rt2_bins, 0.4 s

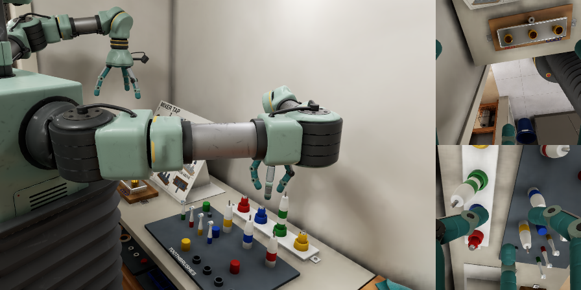R 511 -354 177, 1 0 -100, -76 65 -1, 49, tips 0 -33 146, 28 16 147, -28 16 147. L 576 271 338, 0 0 -100, 0 -100 0, 142, tips 0 82 147, 71 -41 147, -71 -41 147. Base. Camera -285 -644 593, 81 47 -34, 52 -85 7

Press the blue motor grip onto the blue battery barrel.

0 103 140 104 128 129 131 167 128 128 128 128 128 128 128 128 128 128 128 128 128 128 128 0 128 128 128 128 128 128 128 128 128 128 128 128
